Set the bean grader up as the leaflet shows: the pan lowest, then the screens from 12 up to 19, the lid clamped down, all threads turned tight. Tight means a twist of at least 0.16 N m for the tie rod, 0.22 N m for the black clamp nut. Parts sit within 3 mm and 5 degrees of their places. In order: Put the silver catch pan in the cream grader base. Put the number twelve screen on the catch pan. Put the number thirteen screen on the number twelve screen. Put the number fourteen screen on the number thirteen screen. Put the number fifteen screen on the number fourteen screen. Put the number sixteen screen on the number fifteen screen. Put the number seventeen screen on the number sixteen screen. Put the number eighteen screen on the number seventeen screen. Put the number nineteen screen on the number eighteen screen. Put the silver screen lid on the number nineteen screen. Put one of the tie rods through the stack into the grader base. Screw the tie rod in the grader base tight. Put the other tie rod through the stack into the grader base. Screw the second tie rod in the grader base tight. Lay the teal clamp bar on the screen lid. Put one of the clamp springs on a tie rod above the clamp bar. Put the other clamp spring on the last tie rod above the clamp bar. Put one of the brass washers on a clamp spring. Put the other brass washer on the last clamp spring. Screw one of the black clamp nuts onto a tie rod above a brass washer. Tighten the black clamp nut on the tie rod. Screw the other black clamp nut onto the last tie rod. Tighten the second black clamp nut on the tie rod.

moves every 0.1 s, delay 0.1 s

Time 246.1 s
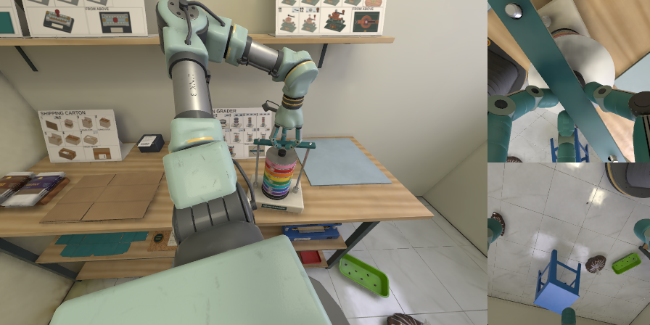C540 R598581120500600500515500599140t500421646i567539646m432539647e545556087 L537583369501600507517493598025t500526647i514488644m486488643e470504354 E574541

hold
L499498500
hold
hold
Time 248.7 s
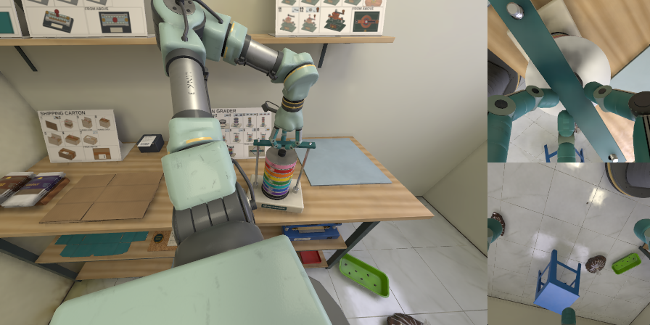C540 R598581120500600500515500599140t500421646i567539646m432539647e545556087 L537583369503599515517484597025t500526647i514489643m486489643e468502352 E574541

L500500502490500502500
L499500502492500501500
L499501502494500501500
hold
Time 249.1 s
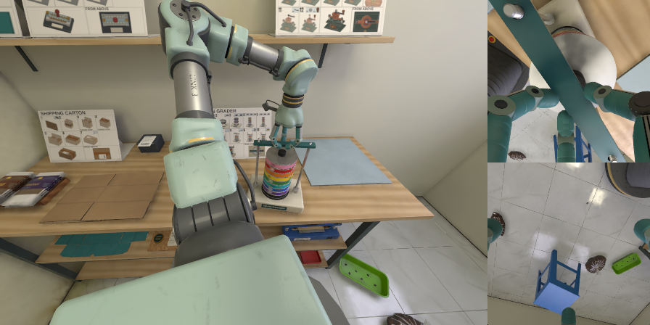C540 R598581120500600500515500599140t500421646i567539646m432539647e545556087 L537583369500600503518497598025t500525646i514488643m486488643e470505354 E574541

hold
hold
L499498500
L499496500
L499494500
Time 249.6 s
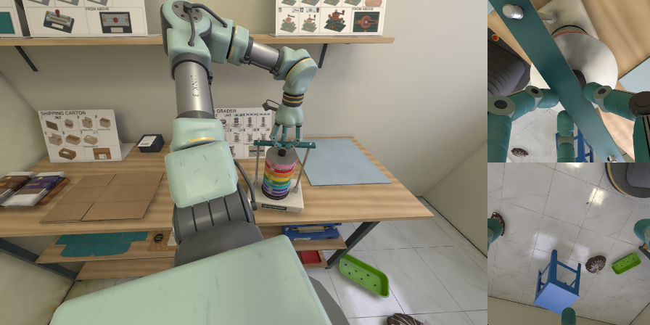C540 R598581120500600500515500599140t500421646i567539646m432539647e545556088 L537583369500600502518498598025t500525646i514488643m486488643e471505355 E574541

L498492500
hold
hold
hold
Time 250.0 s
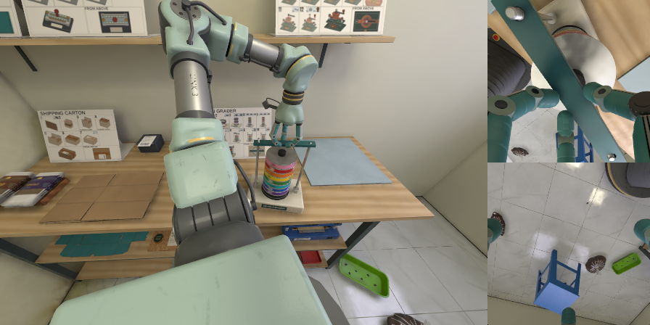C540 R598581120500600500515500599140t500421646i567539646m432539647e545555087 L537581369500600502518498598025t500525646i514488643m486488643e470504354 E574541

Lt500490497i497505499m503505499
hold
Lt500497500i497502500m503502500
Lt500507503i507496504m492496504
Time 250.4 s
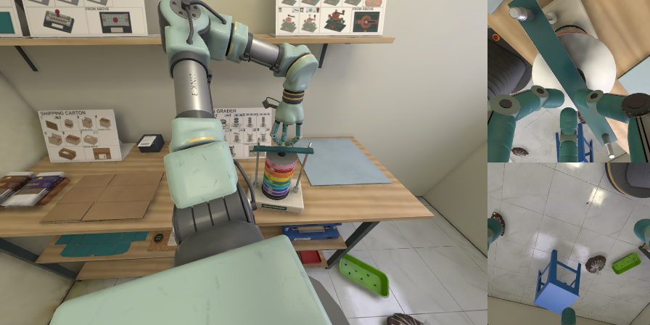C540 R598581120500600500515500599140t500421646i567539646m432539647e545556087 L537581369500600502518498598012t500515643i511493642m489493642e470504354 E574541

hold
hold
L499499499504500499500t500502501
L499499498507500498500m499499501
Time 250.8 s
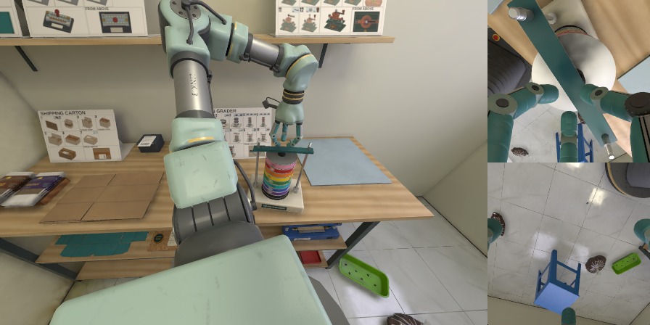C540 R598581120500600500515500599140t500421646i567539646m432539647e545556087 L537581369500600503518497598027t500522646i518489646m481489646e470503354 E574541

L499499497508500498500
hold
hold
hold
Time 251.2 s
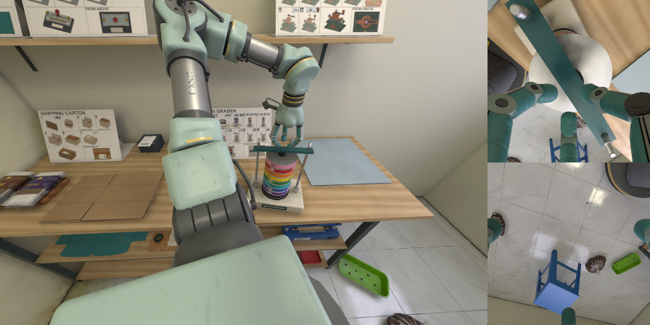C540 R598581120500600500515500599140t500421646i567539646m432539647e545556088 L537581369502599510517490598028t500522646i518489646m481489647e469502353 E574541

L500490500499500500500t500497500i498502500m503502500
L502481500498500500500t500498499i497502499m504502498
L510472501497500500500t500494498i493504497m508505497
L519469500495500501500t500499500i499500500m502501500
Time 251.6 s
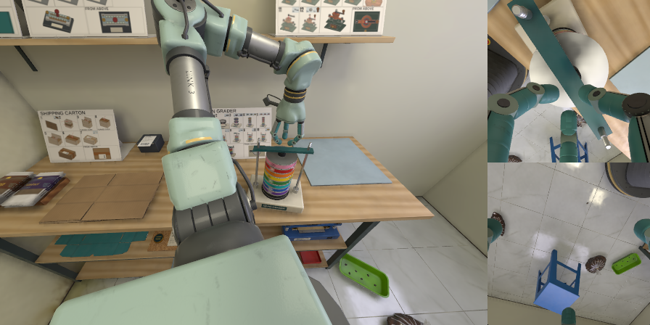C540 R598581120500600500515500599140t500421646i567539646m432539647e545556087 L538577369502600509517491598022t500520646i517491646m484490646e469501351 E574541

L529473501494500501500t500497500i497502499m504502499
L535480501493500501500t500501502i502499502m498499502
L538493501t500499500i499501500m502501500
L537503501497500500500t500501500i501499501m498499501
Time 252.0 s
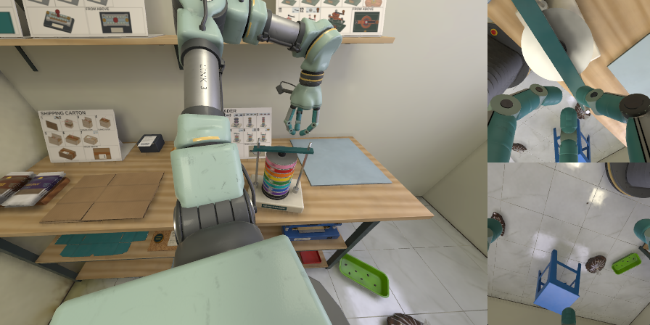C540 R598581120500600500515500599140t500421646i567539646m432539647e545556088 L550568369500600501517499598018t500518646i515492646m486492646e483497351 E574541

L531516501
L523525501t500501501i501499501
L513530501
L505530500
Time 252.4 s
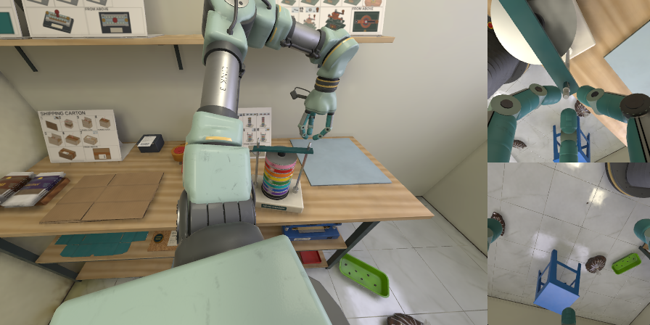C540 R597581120500600500515500599140t500421646i567539646m432539647e545556087 L560576369499600500518500598020t500518647i515491647m485491646e494500353 E574541

L500524500
L498517500
L498509500
hold
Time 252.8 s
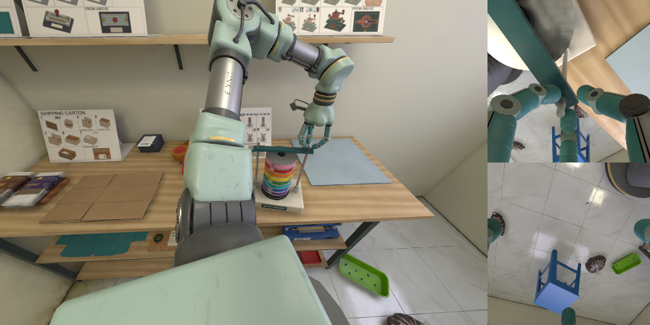C540 R597581120500600500515500599140t500421646i567539646m432539647e545556087 L561584369500600500518500598020t500518647i515491647m485491646e495503355 E574541

hold
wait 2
L499500500
L499502500
L499504500
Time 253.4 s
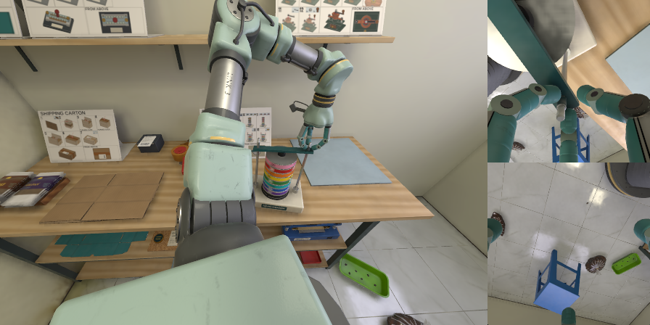C540 R597581120500600500515500599140t500421646i567539646m432539647e545556087 L561584369500600500518500598020t500518647i515491647m485491646e495503356 E574541

L499505500
L498505500
L498504500
hold
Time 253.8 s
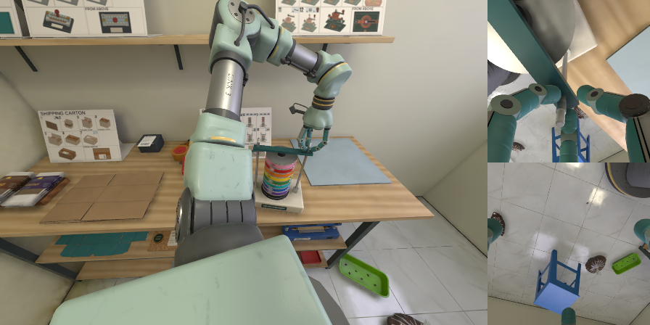C540 R597581120500600500515500599140t500421646i567539646m432539647e545556087 L561586369500600500518500598020t500518647i515491647m485491646e495504356 E574541

L499500500
hold
hold
L499489500t500506500i506497500m494497501
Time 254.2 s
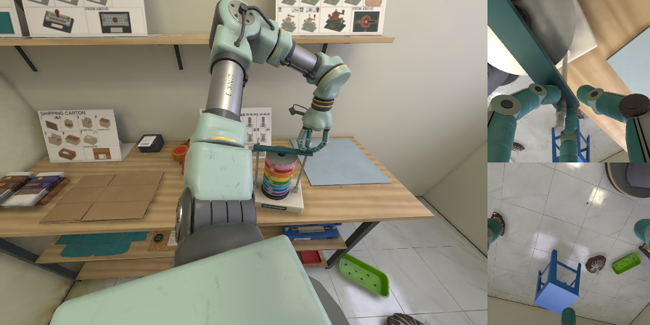C540 R597581120500600500515500599140t500421646i567539646m432539647e545556087 L561587369500600500518500598020t500518647i515491647m485491646e495504356 E574541

L499478500
L498466501m495497500
L494461502500501500500i502499500
L483462509500503500500
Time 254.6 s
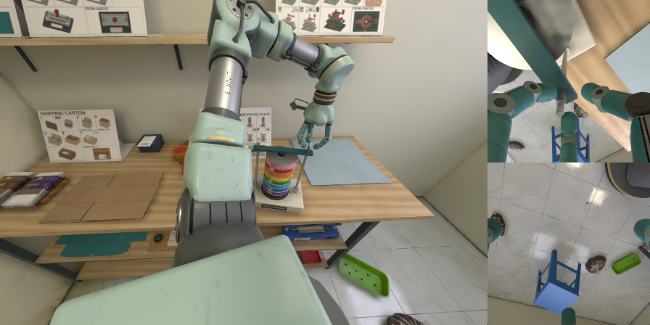C540 R597581120500600500515500599140t500421646i567539646m432539647e545556087 L560579370500600500518500598032t500524647i521488647m480488647e493500353 E574541

L470468518500505500500
L455479528500507500500
L446490533500508500500
L443502535500509501500
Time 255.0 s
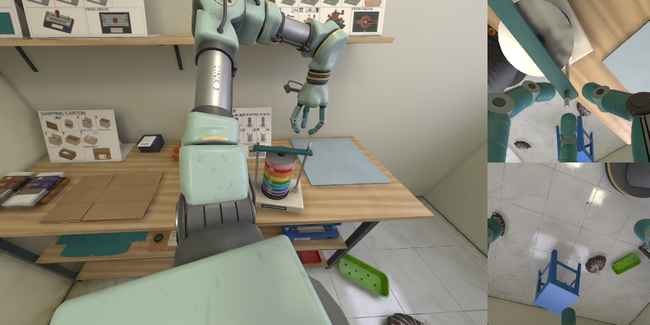C540 R597581120500600500515500599140t500421646i567539646m432539647e545556088 L549568377501600500524500597032t500524647i521488647m479488647e481499353 E574541

L445511533500509501500
L449519530500510501500
L453524526500510501500
L457528522500510501500
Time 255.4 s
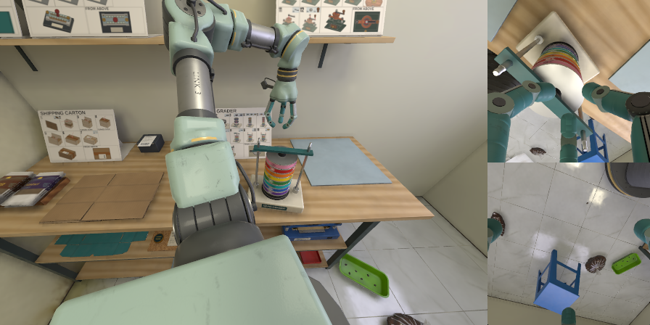C540 R598581120500600500515500599140t500421646i567539646m432539647e545556087 L530573388501600499535500594032t500524647i521488647m479488647e468505354 E574541

L460531518501509501500
L462532514501509500500
L464533511501509500500
L465533508500509500500
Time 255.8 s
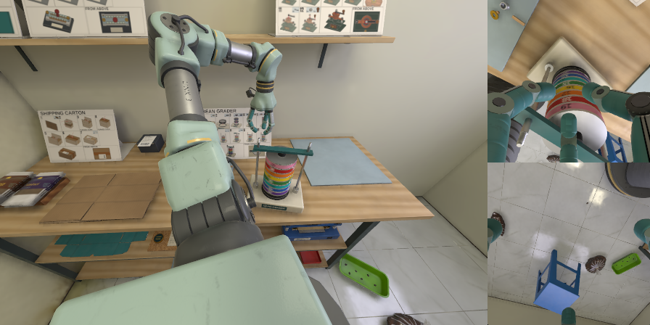C540 R598581120500600500515500599140t500421646i567539646m432539647e545556087 L518583395500600500545500589032t500524647i521488647m479488647e461510355 E574541

L467534506500509501500
L467535503500509501500
L468536502500509500500
L467536500500509500500
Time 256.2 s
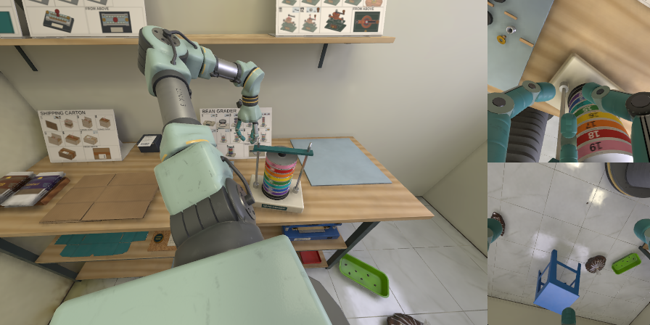C540 R598581120500600500515500599140t500421646i567539646m432539647e545556087 L506596397500600500555500584032t500524647i521488647m479488647e455515354 E574541

L467536498500509500500
L467537496501508500500e485513498
L467537495501508500500e485513498
L467539494500508500500
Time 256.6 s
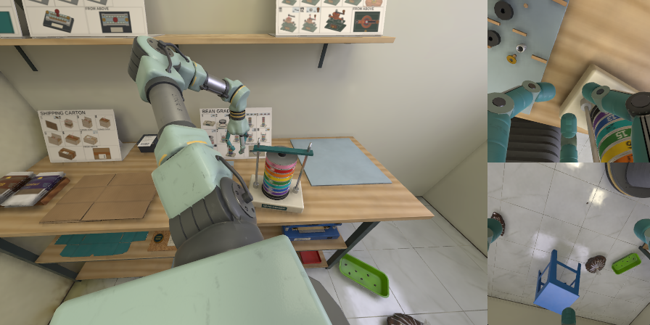C540 R598581120500600500515500599140t500421646i567539646m432539647e545555087 L493611397500600500565500576032t500524647i521488647m479488647e447520353 E574541

L466539494500508500500
L466540492500508500500
L467540492501508500500
L469539491500507500500
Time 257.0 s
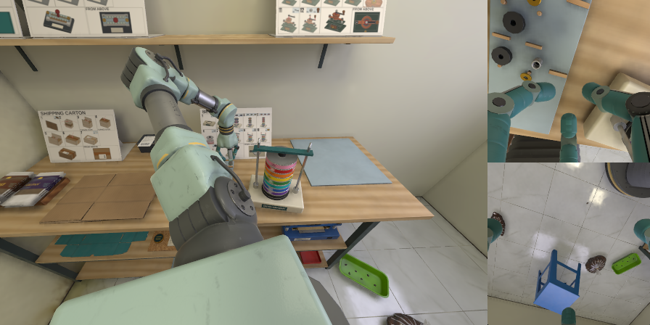C540 R598581120500600500515500599140t500421646i567539646m432539647e545556087 L481627395501600500572500569032t500524647i521488647m479488647e444525353 E574541

L471536491500506500500
L476531493500504501500
L481526494501503500500
L489521496
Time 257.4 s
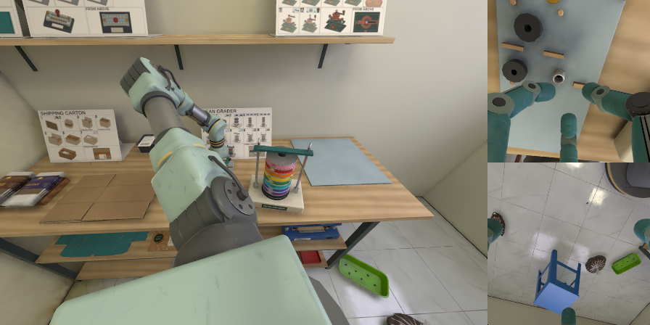C540 R598581120500600500515500599140t500421646i567539646m432539647e545556087 L472638393500600499577500564032t500524647i521488647m479488647e443529354 E574541

L494516498500501500500
L498509499
hold
hold
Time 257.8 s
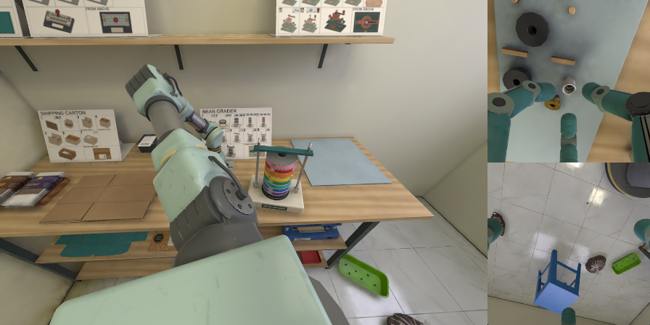C540 R598581120500600500515500599140t500421646i567539646m432539647e545556087 L469646392500600500578500563032t500524647i521488647m479488647e443532355 E574541

hold
L499507499e500508502
L500515499
L500519500
